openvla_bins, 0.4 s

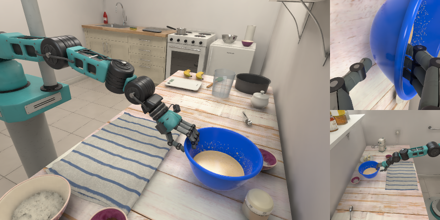R 72 109 591, 65 75 7, 64 -50 -59, 37, tips 0 -25 121, 19 26 123, 0 27 123, -19 26 123. Camera 461, 5 -87 -48

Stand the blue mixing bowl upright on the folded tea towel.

128 129 128 128 128 128 93 128 123 130 128 130 128 128 130 128 128 130 128
